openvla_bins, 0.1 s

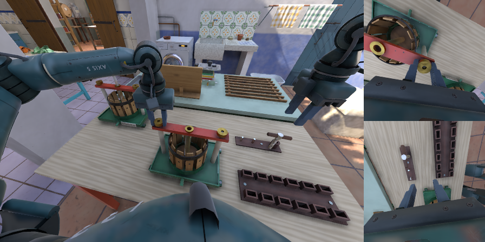R 344 -16 369, 1 73 68, -12 68 -73, 44. L -81 3 427, -1 73 68, -100 -5 4, 31. Base. Head 7 43. Camera 510, 0 -73 -68

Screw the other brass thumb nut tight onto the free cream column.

128 128 128 128 128 128 101 128 128 128 127 158 155 1 128 128 128 128 128
